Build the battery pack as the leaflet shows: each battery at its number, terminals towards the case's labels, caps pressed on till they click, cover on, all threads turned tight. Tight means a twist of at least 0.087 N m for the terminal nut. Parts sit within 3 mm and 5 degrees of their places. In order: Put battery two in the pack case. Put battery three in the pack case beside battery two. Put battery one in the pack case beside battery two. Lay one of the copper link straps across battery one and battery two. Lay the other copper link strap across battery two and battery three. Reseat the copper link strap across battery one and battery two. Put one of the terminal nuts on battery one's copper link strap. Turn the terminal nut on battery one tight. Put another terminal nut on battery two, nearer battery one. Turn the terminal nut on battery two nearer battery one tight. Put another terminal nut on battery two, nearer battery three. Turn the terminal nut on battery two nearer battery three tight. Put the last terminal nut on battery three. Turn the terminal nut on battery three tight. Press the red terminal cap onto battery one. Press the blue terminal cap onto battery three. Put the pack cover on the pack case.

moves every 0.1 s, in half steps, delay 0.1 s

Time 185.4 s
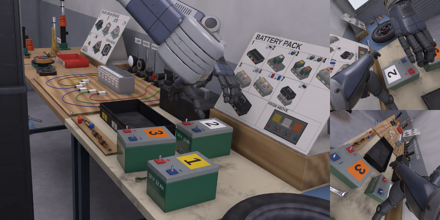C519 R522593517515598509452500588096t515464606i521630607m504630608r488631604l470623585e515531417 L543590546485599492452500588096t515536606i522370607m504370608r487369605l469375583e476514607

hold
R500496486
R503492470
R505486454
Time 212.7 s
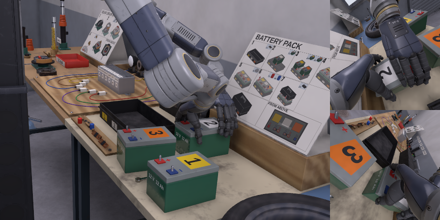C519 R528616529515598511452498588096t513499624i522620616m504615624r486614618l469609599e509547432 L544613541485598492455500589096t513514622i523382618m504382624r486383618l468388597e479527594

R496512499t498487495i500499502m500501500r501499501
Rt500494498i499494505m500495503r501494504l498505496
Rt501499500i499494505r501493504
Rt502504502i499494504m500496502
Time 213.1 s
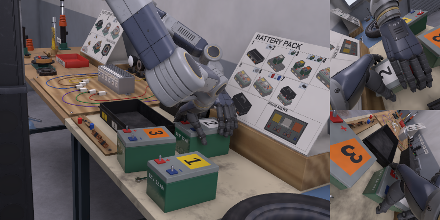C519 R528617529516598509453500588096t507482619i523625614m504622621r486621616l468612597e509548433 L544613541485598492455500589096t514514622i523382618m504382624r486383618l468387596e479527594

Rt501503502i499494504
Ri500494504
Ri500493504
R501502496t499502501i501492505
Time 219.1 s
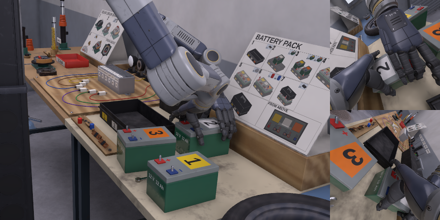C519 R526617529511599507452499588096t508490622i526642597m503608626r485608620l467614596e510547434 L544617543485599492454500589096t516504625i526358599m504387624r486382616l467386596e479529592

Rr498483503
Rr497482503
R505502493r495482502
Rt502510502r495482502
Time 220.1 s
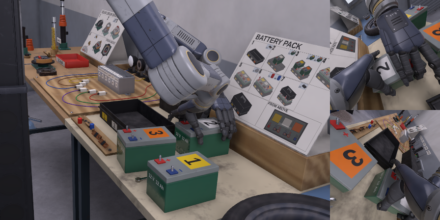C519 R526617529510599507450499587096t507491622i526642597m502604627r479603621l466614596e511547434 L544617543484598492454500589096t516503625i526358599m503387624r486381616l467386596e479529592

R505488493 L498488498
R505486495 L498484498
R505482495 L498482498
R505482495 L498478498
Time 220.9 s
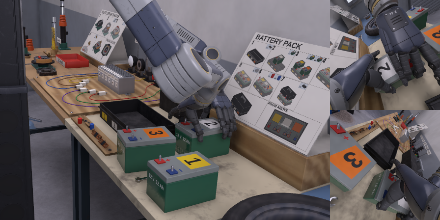C519 R526615528510599505450501587096t508491622i526642597m504601628r477601622l466614596e512545434 L543615543484598493453499588096t518498626i526358599m502386624r485384617l467386596e478528594

hold
R507494497
R507496497 L500492498
R507498497 L500494498
R507502497 L498496498
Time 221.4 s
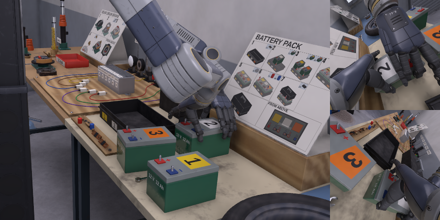C519 R526615528510599505450501587096t509491622i526642597m504601628r477601622l466614596e512545434 L544615543484598493453499588096t518498626i526358599m502386624r485384617l467386596e478528594

hold
R507500495
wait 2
Lt500487502i500499499m501509502r501505502
Lt499500500i500499500m500500501r500500501l500499500
Lt500501499i500499498m500498499r500499499l500498499
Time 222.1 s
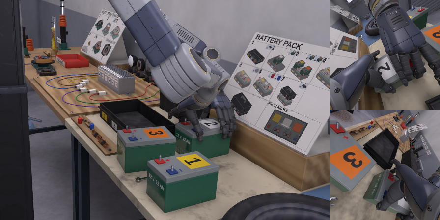C519 R526615528510599505451500587096t508491622i526642597m504601628r477601622l466614596e512546434 L544615543484598493453499588096t518499626i526358599m502386624r485384617l467386596e478528594

Lt500502499i500498497m500497498r500498498l500497497
Li500496496r500496497l500496496
L500500500t499510496i499500500m501495495r501494495l500494494
Lt498523489i497503502m501488488r501488490l500491491
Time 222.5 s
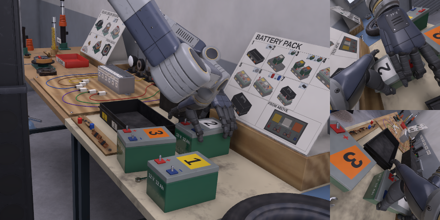C519 R526615528510599505451501587096t508491622i526642597m504601628r477601622l466614596e512546434 L544615543485598492453500588096t518501625i526355596m502383623r485381615l468385595e478528594

Lt496528485i496509507m501486486r502491491l501493493
Lt498525486i496509507r501493493l501496495
Lt499514490i498509507m501496495l501497496
Rt501506502m500494501r499493501 Lt500506495i499506505
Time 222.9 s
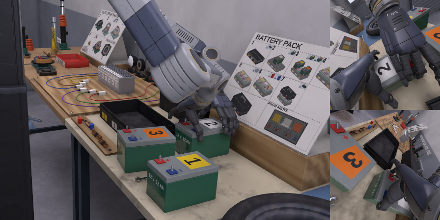C519 R526615528510599505451500587096t508491622i526642597m504601628r477601622l466614596e512546434 L544615543485598492452500588096t515530612i522363601m503370610r487370605l469377586e478529594

Rt500501500m500499500r500499500l500501500 Lt500503497i499504503
Rt500499499m500501499r500501500l500501499
Rt499497499m500502499r499502500l500503498 Li500502501
Rt501495498m500503498l500504496 L498498500
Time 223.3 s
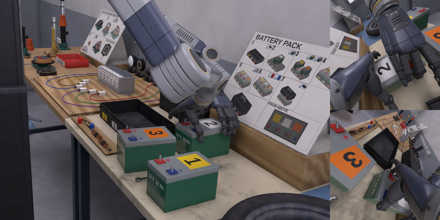C519 R526615528510599505451500587096t508490621i526642597m505603627r478603621l465614596e512546434 L544615543485598492452500588096t515536607i521369606m504369608r487369604l469375584e478529594

Rt502490496i499498502m499511493r501509497l501505495
Rt504481490i497493506m499528480r503525485l501508492
Rt502481489i496491507m499523484r507526482
Rt502486490i497492506m500511491r506516489l502505494
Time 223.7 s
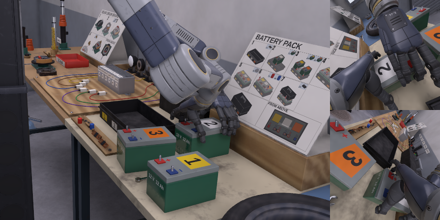C519 R527615528511599506452500588096t510479618i525640599m504615620r479614617l466618592e511546433 L544615543485598492452500588096t515536606i521370607m504369608r487369604l469375584e478529594

Rt504494495i498495504m500503497r506506494l503504495
Rt504497497i499497503r503501499
R498500502500498500500t503504504i499491508m500494506r502492506l504493507 L498498498t500495505i500507506m500507506r501507506l502505506
R498500502500496500500t501511509i499487511m500488510r501487510l503489511 L501498494500496500500t500488510i500512510m500512510r501512510l503509510
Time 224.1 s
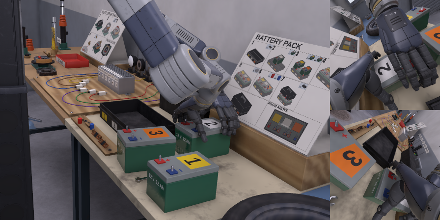C519 R527615528511599506452500588096t515465608i522631607m504629609r487631604l469624585e511546433 L544615543485598492452500588096t515536606i521370607m504370608r487369604l469375584e478529594

R498498502500494500500t500512509i500486510m500488509r501487510l502489511 L502500490500494500500m500512510r500512510
R496498501500494500500t500510506i500486509m500487508r500488509 L502500488500494500500t500491507i500512509m500512509r500513509l501510509
R496500501500494500500i500494504m500495503r500495503l500495504 L502498488500494500500t500494503i500506504m500506503r500506504l500505504
Ri500496503m500495503r500495503 Lt500496502i500506503m500506503r500506504l500505504
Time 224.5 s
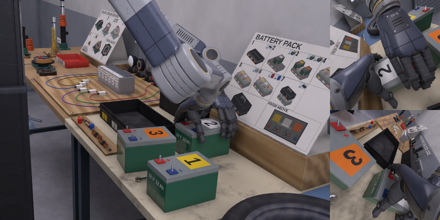C519 R527615528510599506449500586096t515477617i521616618m504616619r488617616l472612597e512546434 L545615541485598491449500586096t515525616i521382617m504382619r487382615l472385594e478529594

Rt500503502i500497502r500497502 Lt500496502i500504502m500504502r500504502l500504503
R498498500t500504503m500498502r500497502 Lt500495503i500503502
Rt500503501i500494503m500497502 Lt500497502i500504502m500502501
Rt500514503i500487504m500492502r500495502l500498501 Lt500505497i500501501
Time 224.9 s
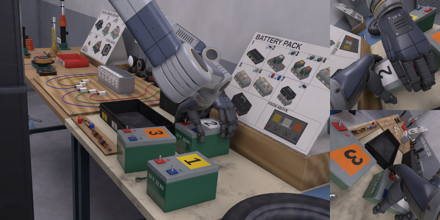C519 R527615528510599506448500585096t515481620i521611621m504611622r487612619l472609599e512545435 L545615540485598491448500585096t515519619i521389621m504389622r488389619l472391599e478529593

Rt500498499i500499500m500499500r500499500l500500499 Lt500499500
Rt500501502m500496502r500495502l500494504 L498500500t500490503i500505502m500503501r500505502l500505503
Rt500493498m500498501l500496503 Lt501474506i500513503m500507501
Ri500502499 Lt501462505i499521505m500511502
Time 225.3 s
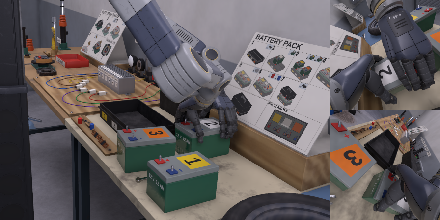C519 R527615529510599506448500585096t515484621i521608622m504608624r487609620l472607600e512545435 L545615540485598491448500585096t515517620i521389622m504390623r488390620l472393600e478529593

Ri500502499m500494500r500494501l500497502 Lt501464502i499520504m500510501r500502501
Rr500494500l500497502 Lt501464501i499521505m500509502r500503501l500502501
Rm500494500l500497502 Li499522505r500503500
Rt500512504i500495502m500497501r500499500l500499500 Li499523505
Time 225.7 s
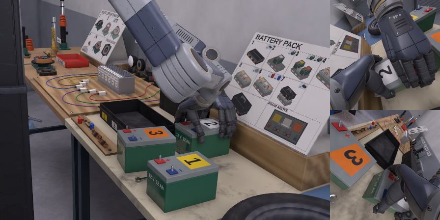C519 R527615529510599506448500585096t515482620i521611621m504603625r487602622l472602604e512545435 L545615540485598491448500585095t515505623i521394623m504397624r488395621l472397602e478529593

Rt500528505i499487504m500493501l500499501 Li499525505r500506501
Rt501542504i499479505m500489501l500501500
Rt501537502m500487501r500496501
Ri500483504m500484500r500491501l500496502
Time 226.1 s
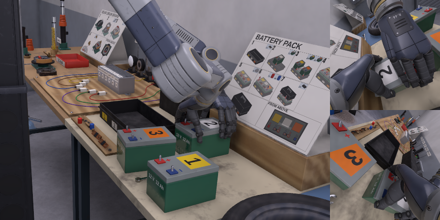C519 R527615528510599506448500585095t515493623i521605623m504602625r487602621l472601604e512545435 L545615540485598491448500585095t515505623i521393623m504397625r488397621l472398603e478529593

Rl500495503
hold
Rt500535501l500497501
hold
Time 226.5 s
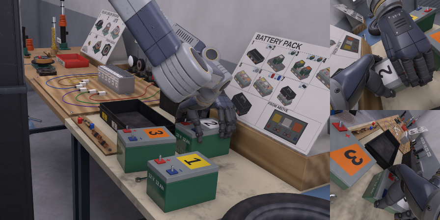C519 R527615529510599507447500585095t516493623i521605623m504601625r487601621l472600604e513545435 L545615541485598490448500585096t515506624i522392623m504396625r488396621l472398603e478529594

R498498500 L499498496
R498496500t500534501l500501499 L499496496e508490499
R498492502 L498492498
R496488501 L498488498
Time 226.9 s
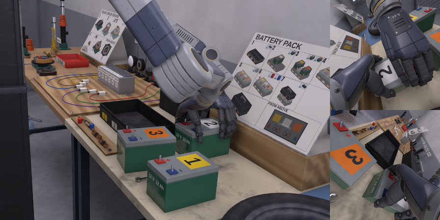C519 R527615528510599506447500585096t516493624i521607622m504603625r487603621l472602603e513546434 L545615540485598491448500585096t515505624i521393623m504397625r488396621l472398603e478528594

R496484501 L498484498
R496482501 L499482496
R496482501t498533500r501490502 L499482496
Rt500537500m500485500r500493501l500503499
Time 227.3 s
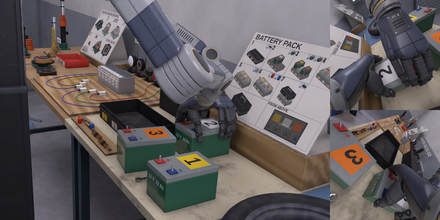C519 R527615528509599506447500585096t517493624i521607622m504603625r487603621l472602603e513546434 L545615541485598491448500586096t514506624i522392623m504396625r488396621l472398603e478528595

hold
Lt503464500i499523505r500506501
Rm500486500l500498501
R496484499 L498482500
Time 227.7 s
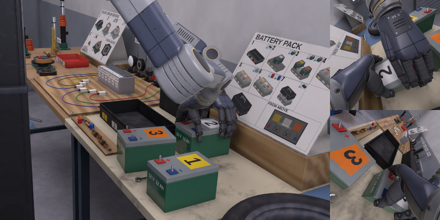C519 R527614528510599506448500585095t518495624i521607623m504603625r487602621l472605602e513545434 L545614540484598491448500586096t513505624i521393623m504396625r488396621l472398603e479527595

R496482499 L498480500
R494480501l500501499 L498478500
R494478499 L496478499
R494478499 L496480499
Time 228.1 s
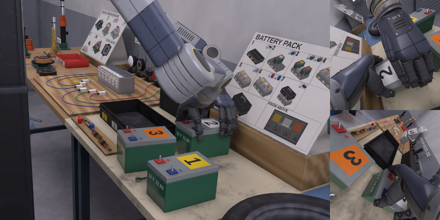C519 R527613529510599506448500585095t518495624i521606623m504603625r487602621l472604602e513545434 L545613540484598491448500586094t513505624i521395624m504397625r487397621l472398603e479527595

R496478499 L496478499
R496480499 L498478502
R494470499
L498472500
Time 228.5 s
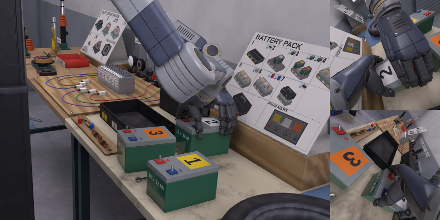C519 R527611528510599506448500585095t518495624i521607623m504603625r487603621l472604602e513545433 L545612540484598491449500586095t513505624i521394624m504396625r487396621l472398603e479526596

hold
hold
R494488499500502498500 L496484499500500498500
R494488499501502496500 L496482499501500496500
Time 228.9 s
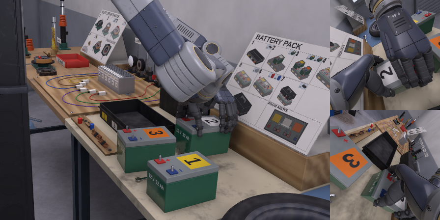C519 R527610528510599506448500585094t518495624i521604623m504603625r487602621l472604602e513544433 L545610540485598491448500586094t513504624i521396624m504396625r487396621l472398603e478525597

R494486499501500494500 L496478499501498494500
R494484499501500494500 L496478499501498494500
R494484499501500494500e506494501 L496476499501500494500
R492484499501500494500e506494501 L496476499501500492500
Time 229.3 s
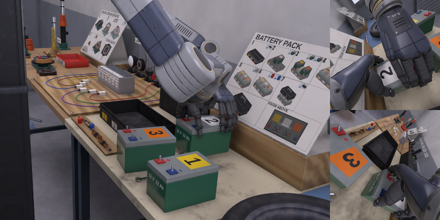C519 R527610528513599507448501585095t518494624i521605623m504603625r487602621l472604602e513544432 L545609540488599491449501586094t513504624i521395624m504396625r487396621l472398603e477525598

R494484499501502494500e504496501 L496478499
R494486499501502494500e504498501 L496478499501498494500
R494486499e504498501
Re504498503 L496480499
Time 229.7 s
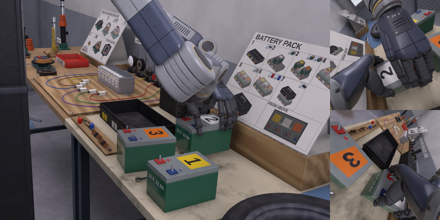C519 R527609529517598507448503585095t519495624i521605623m504603625r487602621l472604602e513544431 L545608540492599492449502586094t513505624i521396624m504396625r487396621l472398603e476524600

L496482499500498498500
hold
hold
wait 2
L496482499
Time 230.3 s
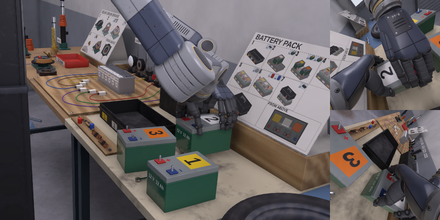C519 R527609528517598507448503585095t519494624i521605623m504603625r487602621l472604602e513544431 L545608540492599492449503586094t513505624i521396624m504396625r487396621l472398603e476524601

hold
L496482499
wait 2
R492478499 L494472499
R490466498 L490464498
R488460498 L490456498
R486460500 L488454500498500500500e502480512
